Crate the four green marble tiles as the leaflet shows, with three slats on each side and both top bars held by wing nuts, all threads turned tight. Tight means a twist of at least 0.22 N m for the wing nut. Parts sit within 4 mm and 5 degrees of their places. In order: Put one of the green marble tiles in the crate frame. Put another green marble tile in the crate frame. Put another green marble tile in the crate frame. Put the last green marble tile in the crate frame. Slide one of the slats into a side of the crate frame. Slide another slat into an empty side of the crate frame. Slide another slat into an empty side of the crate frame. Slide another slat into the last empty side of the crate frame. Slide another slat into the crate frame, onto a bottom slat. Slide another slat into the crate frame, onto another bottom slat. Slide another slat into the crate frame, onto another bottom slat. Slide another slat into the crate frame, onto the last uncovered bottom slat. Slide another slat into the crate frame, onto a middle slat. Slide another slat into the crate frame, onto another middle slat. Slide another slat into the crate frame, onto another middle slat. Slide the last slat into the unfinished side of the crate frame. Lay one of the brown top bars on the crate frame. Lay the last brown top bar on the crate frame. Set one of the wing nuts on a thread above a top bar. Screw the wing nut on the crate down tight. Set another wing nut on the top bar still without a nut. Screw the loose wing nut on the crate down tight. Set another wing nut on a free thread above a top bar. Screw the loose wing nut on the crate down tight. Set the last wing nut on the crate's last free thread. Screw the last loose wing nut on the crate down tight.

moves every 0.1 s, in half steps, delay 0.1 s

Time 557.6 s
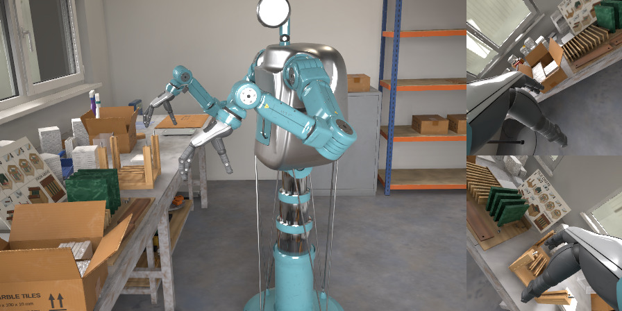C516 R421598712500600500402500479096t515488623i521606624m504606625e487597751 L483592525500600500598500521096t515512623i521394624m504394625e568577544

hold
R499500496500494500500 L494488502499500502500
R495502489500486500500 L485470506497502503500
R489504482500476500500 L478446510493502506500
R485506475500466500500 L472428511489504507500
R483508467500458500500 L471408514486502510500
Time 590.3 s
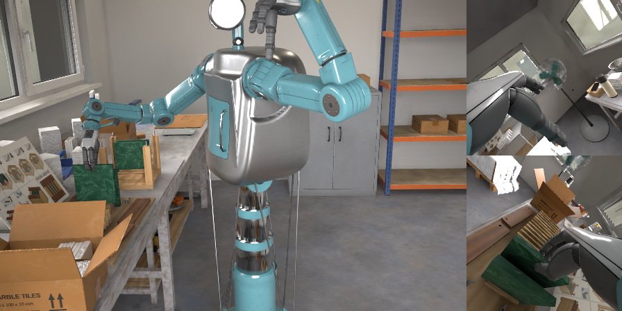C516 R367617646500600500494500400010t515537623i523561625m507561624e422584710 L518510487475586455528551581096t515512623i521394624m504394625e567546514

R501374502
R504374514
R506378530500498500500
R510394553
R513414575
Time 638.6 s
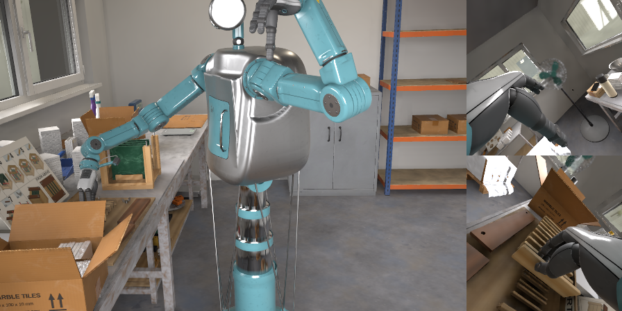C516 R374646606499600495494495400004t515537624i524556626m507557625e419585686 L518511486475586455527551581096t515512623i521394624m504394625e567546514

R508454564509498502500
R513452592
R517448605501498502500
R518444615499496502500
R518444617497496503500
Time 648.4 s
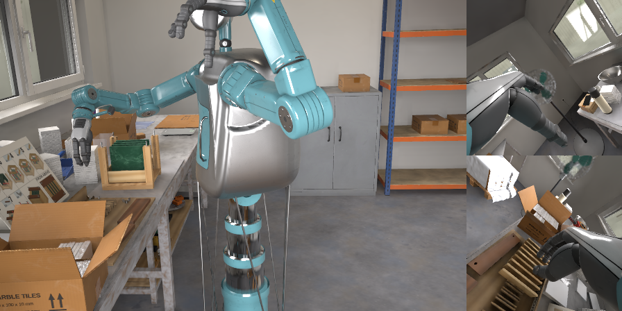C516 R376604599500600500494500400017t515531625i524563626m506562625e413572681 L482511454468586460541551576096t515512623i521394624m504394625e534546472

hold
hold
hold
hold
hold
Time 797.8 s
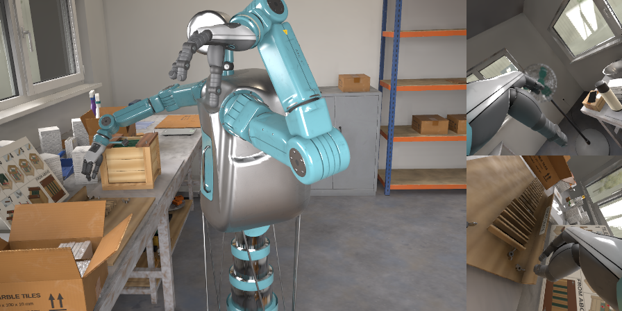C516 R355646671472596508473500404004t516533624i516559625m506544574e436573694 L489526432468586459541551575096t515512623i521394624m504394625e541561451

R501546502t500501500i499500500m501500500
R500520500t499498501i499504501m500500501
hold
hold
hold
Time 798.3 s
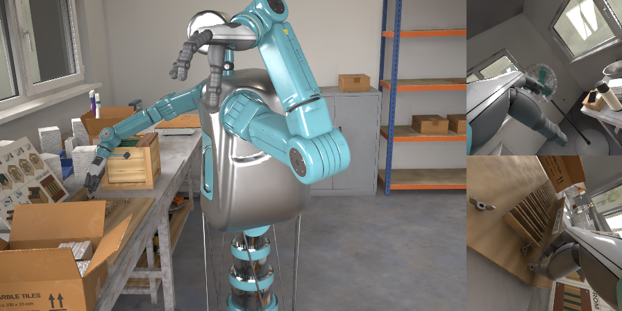C516 R355654671470595507478500403004t515533624i516560625m506544575e435577692 L489525432468586459541551575096t515512623i521394624m504394625e541561451

hold
R499516498500502500500
R499532498
R499536498499502498500e490516484
R500528500e490510486
R498516501
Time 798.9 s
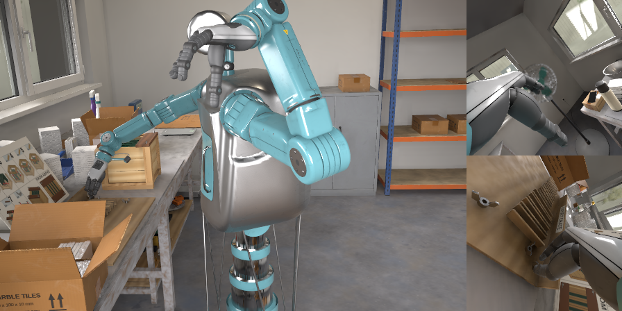C516 R355660670470595507476500403004t515533624i516560625m506544575e433580689 L489526432468586459541551575096t515512623i521394624m504394625e541561450

R501510502t500503500i500498500
Rt500506500i500496500
hold
Rt500505500i500496500
Rt500505500i500496500
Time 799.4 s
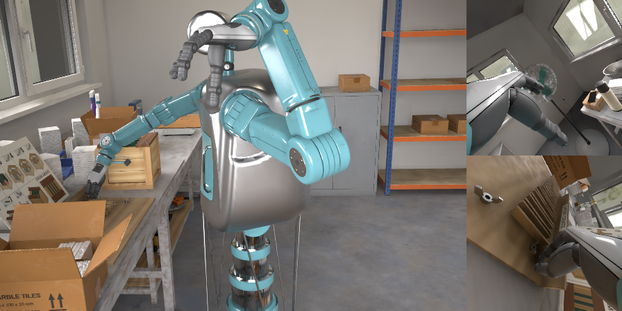C516 R355662671470595507476500403000t515538624i516557625m506544575e433581688 L489525432468586459541551575096t515512623i521394624m504394625e541561451

Rt500505500i501495500
Rt500502499i500498499
Rt501505498i501494498m500500498
R500498500t501508497i501492497m500500497
R500486500m500500497
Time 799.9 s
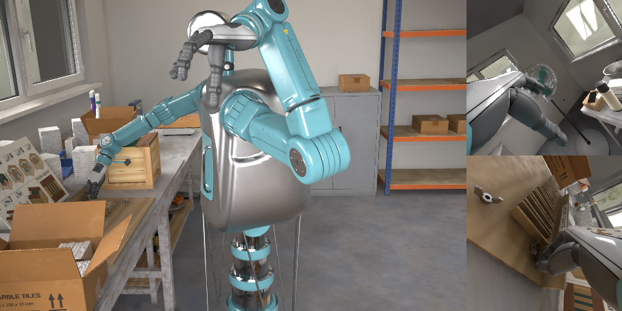C516 R355662671470595507476500403000t515540624i516554626m506544574e433580688 L489526432468586459541551575096t515512623i521394624m504394625e541561451

R500470500t501508497i501492497m500500497
R500450500m500500497
R501434502m500500497
R499414502498504501500m500500497
R500400508496510499500
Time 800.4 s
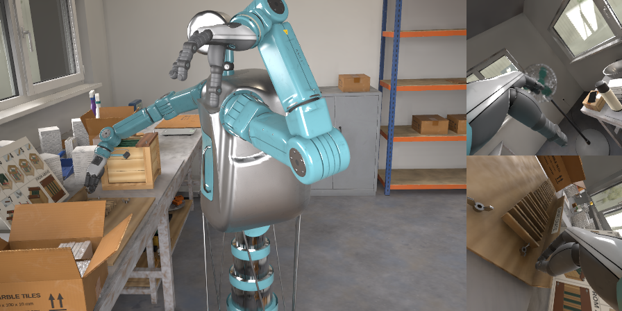C516 R355650671470595508476500403000t515540624i516554625m506544569e437572694 L489525432468586459541551575096t515512623i521394624m504394625e541561451

R503392526494514500500m500500497
R506392546494514500500
R509398566493514498500m500500497e532458527
R510406580493514498500
R511416588494514500500m500501498
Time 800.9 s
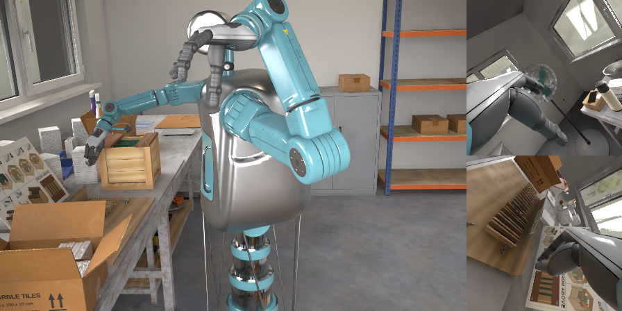C516 R356623682472596506464496407000t515540624i516554625m506544565e445561702 L489526432468586459541551575096t515512623i521394624m504394625e541561450

R513428590496514499500
R512448586497512503500
R509466576500510506500
R508482564502506506500
R507492550
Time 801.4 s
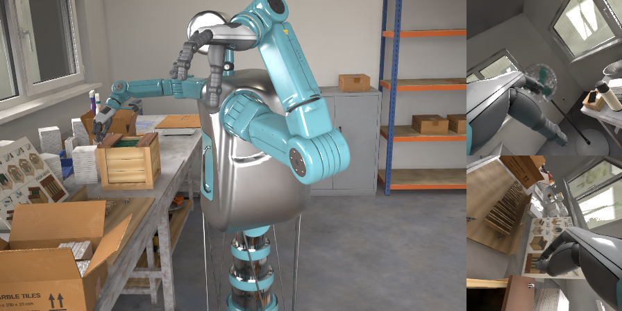C516 R359608703470595506455492411000t515540624i516554625m506545564e449559704 L489525432468586459541551575096t515512623i521394624m504394625e541561450

R503498528
hold
hold
R500508500498502501500
R501516502
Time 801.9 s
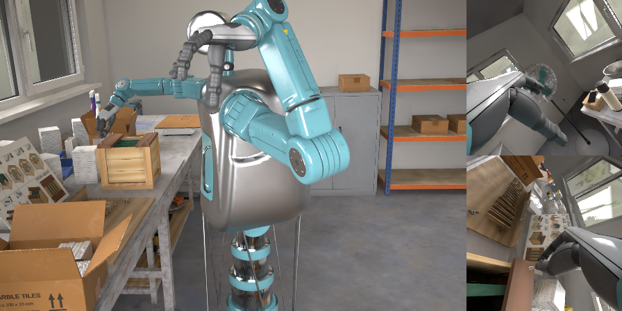C516 R360608708469595507455492411000t515540624i516554625m506545564e448559704 L489526432468586459541551575096t515512623i521394624m504394625e541561450

R501518502
R500514500
R499510498
R500506500
R500506500
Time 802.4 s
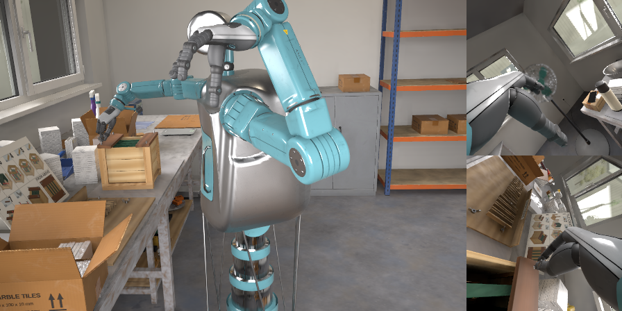C516 R360611708469595506454491412000t515540624i516554625m506545564e448560704 L489525432468586459541551575096t515512623i521394624m504394625e541561450

R500506500
R500508500
R500508500
hold
hold
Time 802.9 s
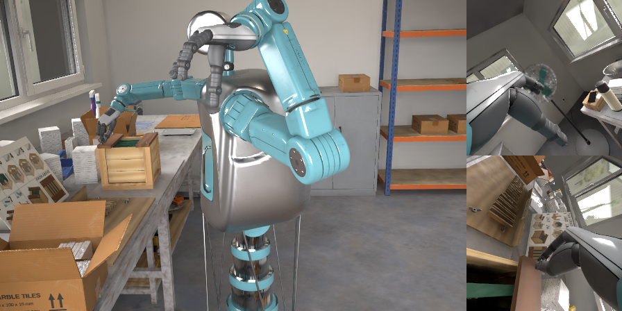C516 R360613708469595506454491412000t515540624i516554625m506545564e448561704 L489525432468586459541551575096t515512623i521394624m504394625e541561450

hold
Rt501504499i501496499
Rt501500500i500499500
Rt500499500i500501500
Rt500498500i500501500
Rt500498500i500502500
Rt500497500i500503500
Rt500492500i499509500m500498503
Rt500487500i499514500m500500504
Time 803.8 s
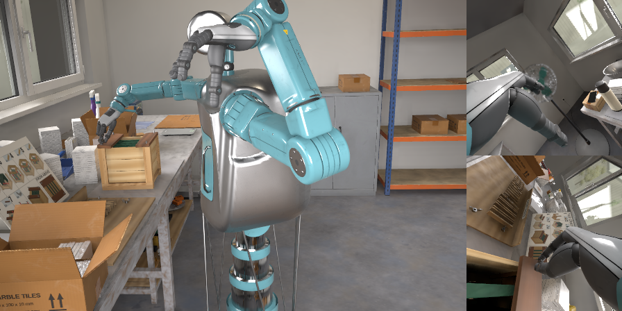C516 R360613708469595506454491412002t515535624i516559626m506545564e448561704 L489525432468586459541551575096t515512623i521394624m504394625e541561450

Rt500483500i499517500m500499507
Rt500487500m500500504
Rt500492500
Rm500500504
hold
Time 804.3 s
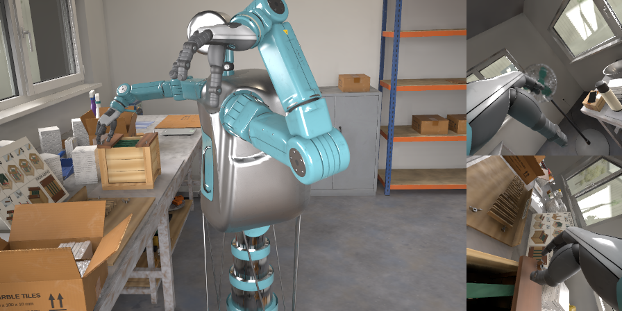C516 R360613708469595506454491412027t515518625i515576626m506544571e448561704 L489525432468586459541551575096t515512623i521394624m504394625e541561450

hold
hold
hold
R499500498499512496500
R497500495497534488500
R496498493493552481500
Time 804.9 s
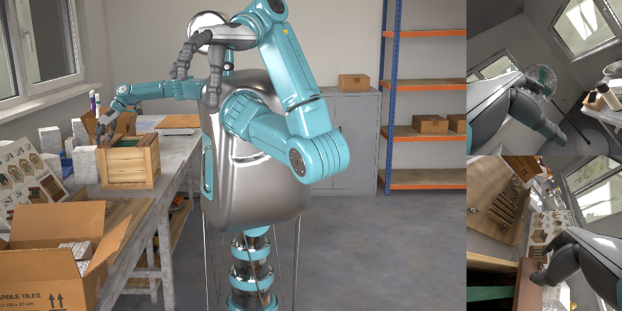C516 R360613708474596508445492417028t515517625i515576626m506544574e450560705 L489525432468586459541551575096t515512623i521394624m504394625e541561450

R496498491491558480500
R497498495489560482500
R498500499487560483500
R503498505483558484500
R509498510482558486500
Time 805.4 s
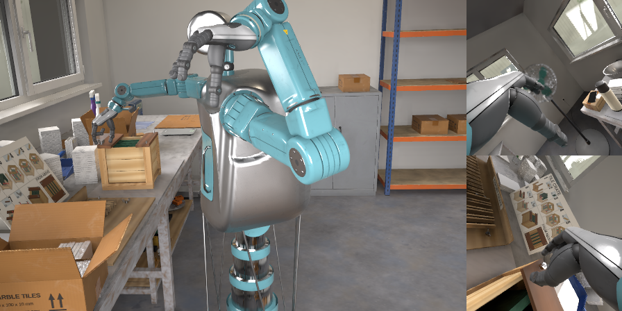C516 R360613707495600506410498457028t515517625i515576626m506544574e453559706 L489526432468586459541551575096t515512623i521394624m504394625e541561450

R511498510485546489500
R507500504493524496500
hold
R500502500
R500500500500500500500
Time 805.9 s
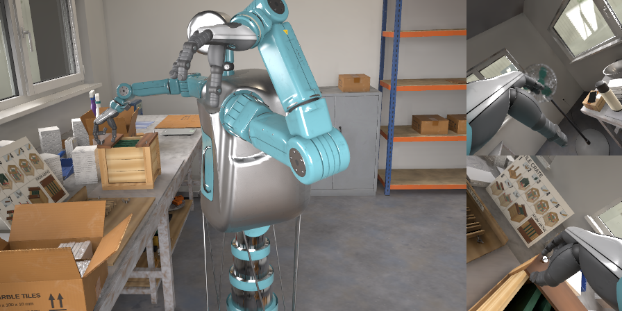C516 R362613708500600500403500477028t515517625i515576626m506544574e455558707 L489525432468586459541551575096t515512623i521394624m504394625e541561450

R500500500
R499500502
R492500508
R488500516
R492500525
R501500529
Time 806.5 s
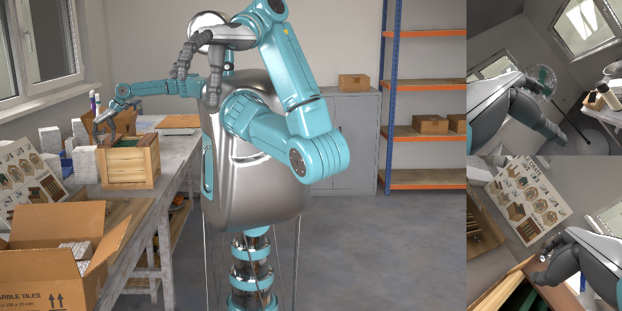C516 R360613711500600500403500477028t515517625i515576626m506544574e453559706 L489526432468586459541551575096t515512623i521394624m504394625e541561450

R513500528500502500500
R521500526
R529502515
R532502504
R531502494i499495499
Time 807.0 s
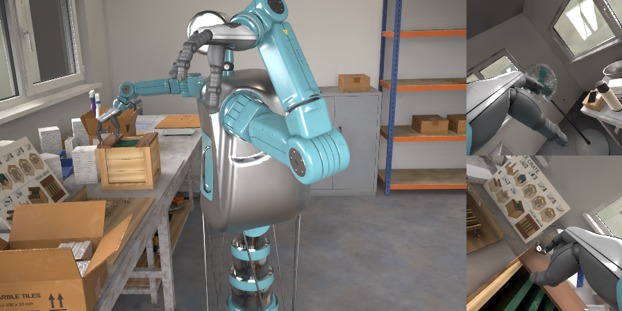C516 R365613715499600500403499477030t515517625i515580626m506544574e458558708 L489525432468586459541551575096t515512623i521394624m504394625e541561450

R527502485i500494499
R519502477
R507500471i501495500
R496500468
R486500471i501498500
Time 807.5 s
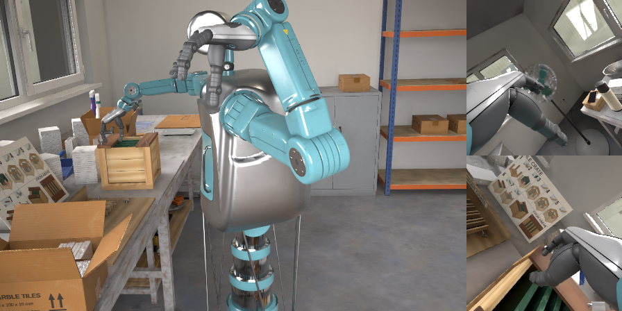C516 R368613710499600500402500478027t515517625i514573625m506544574e462557710 L489525432468586459541551575096t515512623i521394624m504394625e541561450

R477502477499500498500i501500500
R472502487i501502500
R470502495i501504501
R470502506i501506501
R475500517i500507501
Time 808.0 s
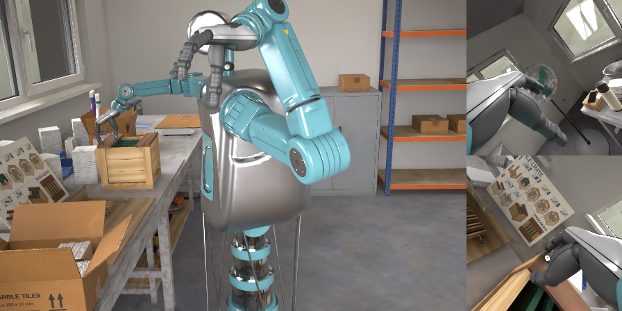C516 R362613708500600500402500478026t515517625i516572625m506544574e456558707 L489526432468586459541551575096t515512623i521394624m504394625e541561450

R484500527
R496500532i499505500
R504500532i498504500
R515502527i498502500
R524502521
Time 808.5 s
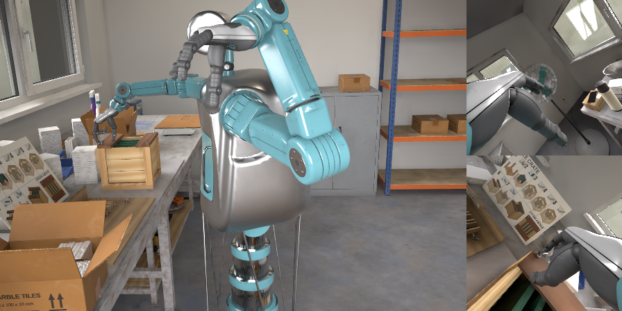C516 R361613714500600500403500478030t515517625i515581626m506544574e454559706 L489526432468586459541551575096t515512623i521394624m504394625e541561450

R530500511i499497500
R532500502500502500500i499495500
R529502491i500493500
R524502481i500492499
R514500474i501492499
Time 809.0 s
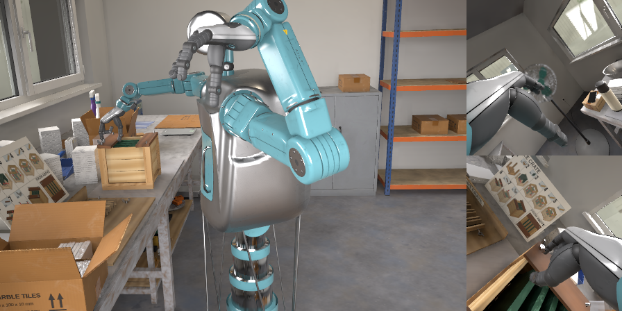C516 R368613714500600500402500479030t515517625i513580626m506544574e461557709 L489525432468586459541551575096t515512623i521394624m504394625e541561450

R504500468500500500500i502493499
R492500469i502495500
R484502471
R474502480
R470502489i501503501
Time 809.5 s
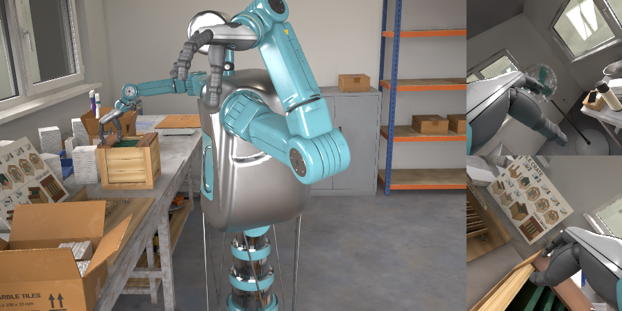C516 R366613708500600500402500479025t515517625i515570625m506544574e460557709 L489525432468586459541551575096t515512623i521394624m504394625e541561450

R469502502i500505501
R474502513i500506501
R481502522500502500500i500507501
R490502525i499507500e486498495
R497500521i499506500e494494500
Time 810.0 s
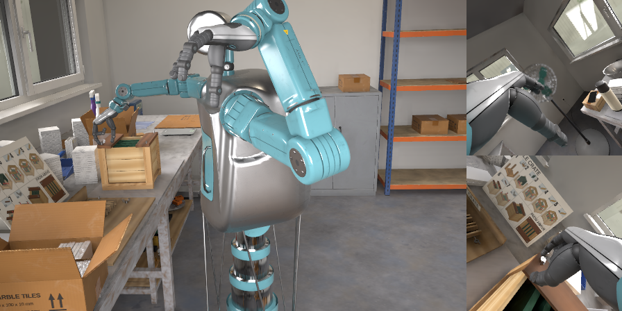C516 R360613710500600500402500479027t515517625i517575626m506544574e454559706 L489526432468586459541551575096t515512623i521394624m504394625e541561451

Ri498505500
Ri498502500
Ri498500500
hold
Ri499498500
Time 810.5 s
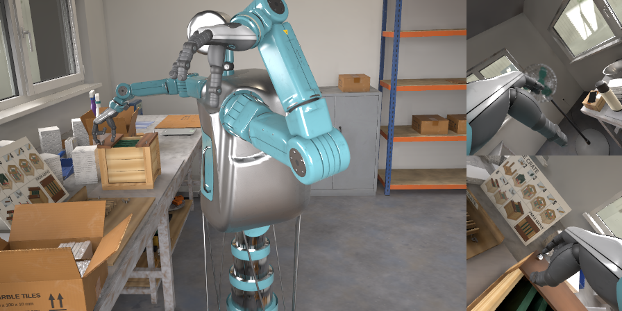C516 R360613711500600500402500479030t515517625i515580626m506544574e453558706 L489526432468586459541551575096t515512623i521394624m504394625e541561451

Ri499497499
Ri500497499
Ri500497499
Ri500496500
R502500506
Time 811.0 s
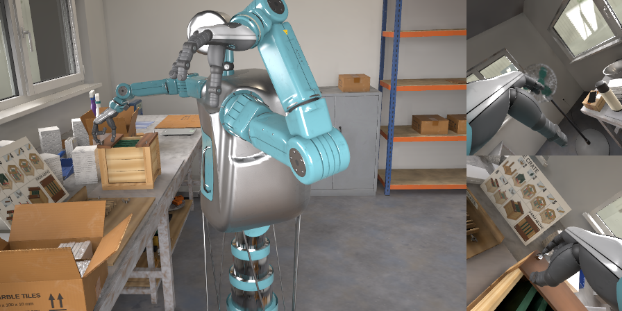C516 R360613712500600500402500479029t515517625i515578625m506544574e453558706 L489526432468586459541551575096t515512623i521394624m504394625e541561451

R506500517i500496500
R516500523i500496500
R524500521
R530502511i500496500
R532502498
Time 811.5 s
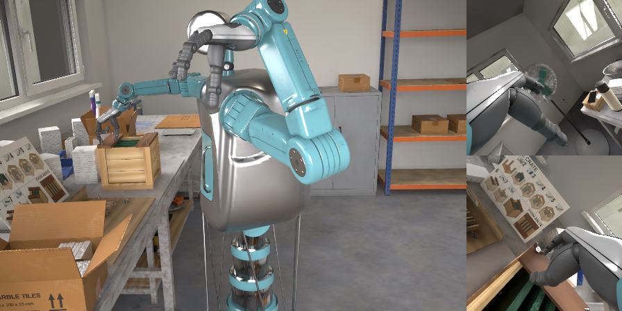C516 R364613715499600500402499480029t515517625i514578626m506544574e457558708 L489525432468586459541551575096t515512623i521394624m504394625e541561451

R530502488i501494500
R521500478i501494499
R511500470
R500500469
R490500470i501499500
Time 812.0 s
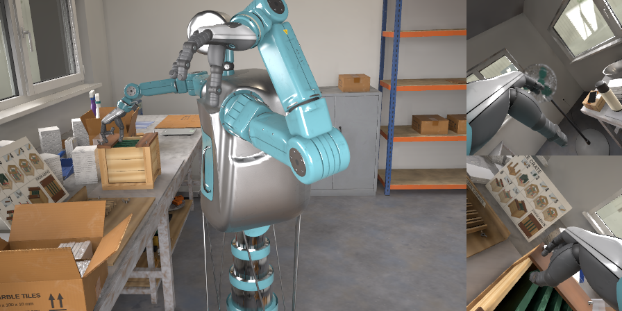C516 R369613711500600500402500480026t515517625i515573625m506544574e462557710 L489525432468586459541551575096t515512623i521394624m504394625e541561451

R479500474
R473502482i501502501
R467502494i500504501
R469502506i500506501
R473502517i500507501
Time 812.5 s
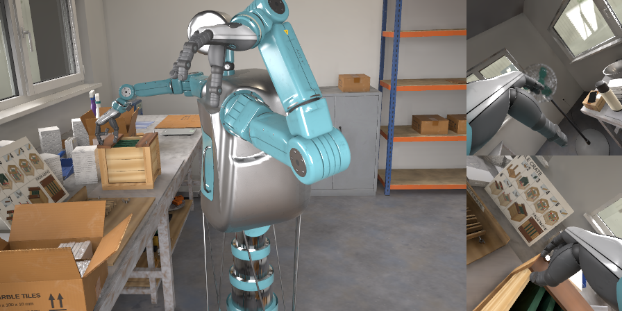C516 R363613708500600500402500480025t515517625i516571625m506544574e456558708 L489526432468586459541551575096t515512623i521394624m504394625e541561451

R482500525i499507501
R492500531i499506500
R504500532i498505500
R516502529
R524502523
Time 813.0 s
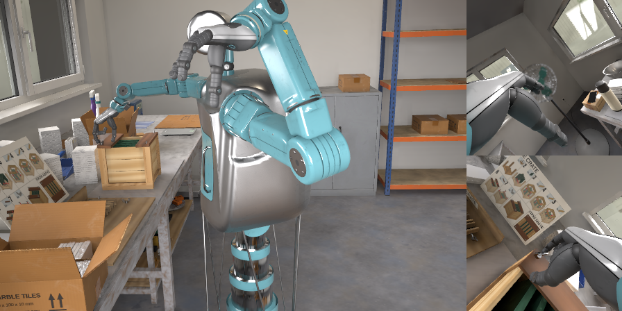C516 R362613714500600500402500479030t515517625i515581626m506544574e454558707 L489526432468586459541551575096t515512623i521394624m504394625e541561451

R528500513i499498499
R530500503i500495499
R529500491i500493499
R524500479i501492500
R513500472i501492500
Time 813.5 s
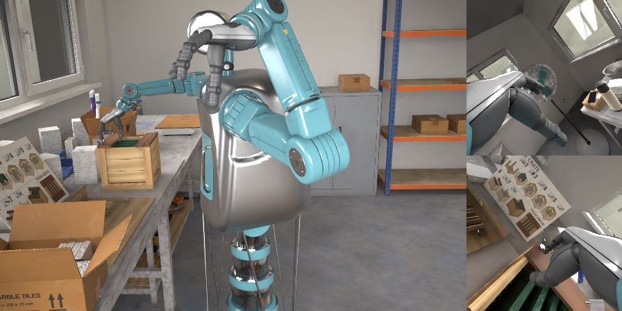C516 R368614713499600500402499480030t515517625i514580625m506544574e461557709 L489525432468586459541551575096t515512623i521394624m504394625e541561451

R502502468i502492500
R490502468
R479502474
R473502482i501501500
R469502493i500503501
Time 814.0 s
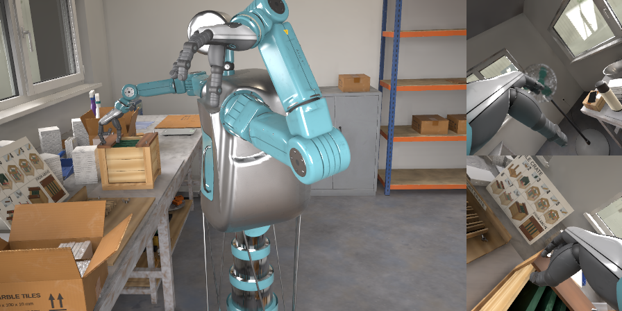C516 R366614707500600500402500480025t515517625i516570625m506544574e460557709 L489525432468586459541551575096t515512623i521394624m504394625e541561451

R469502506i500505501
R473500517i500506501
R484500525i499507500
R492500525t500506500i499501500
R496500517502500499500t500512500i499501500
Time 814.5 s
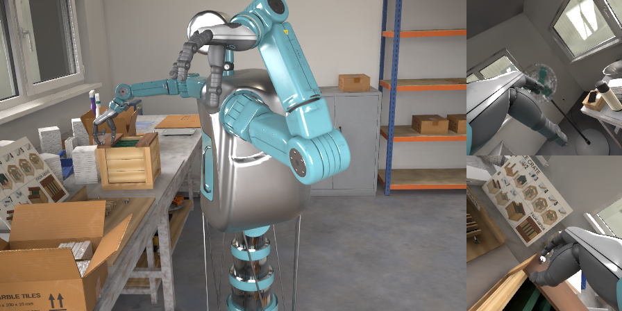C516 R361614710500600499402500479026t515519625i516574625m506544574e454559706 L489526432468586460541551575096t515512623i521394624m504394625e541561451

R494502508503500495500t500513500i499501500
R488502501502500491500t500501499i499497499
R485502498503502489500t501500499i500493499m500500498
R484500496503502487500t501503498i501490498m500500497
R484500494503500487500i500492499m500500497
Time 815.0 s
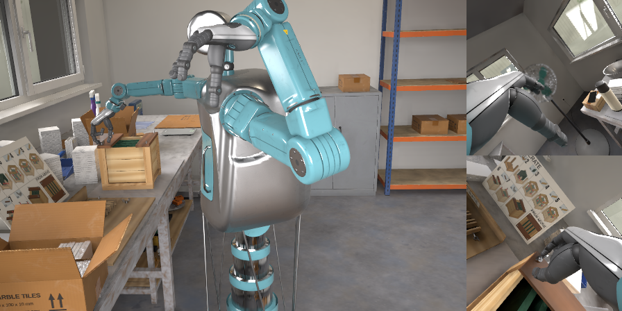C516 R358614711508600501402508480014t516528624i516569624m506544572e447559703 L489526432468586459541551575096t515512623i521394624m504394625e541561451

R486500493503500489500t500506499i500492499m500500497e466494480
R490500494502500493500t500505499m500500497
Rt500505499i500495499m500500497
Rt500505499i500496499m500500497
Rm500500497
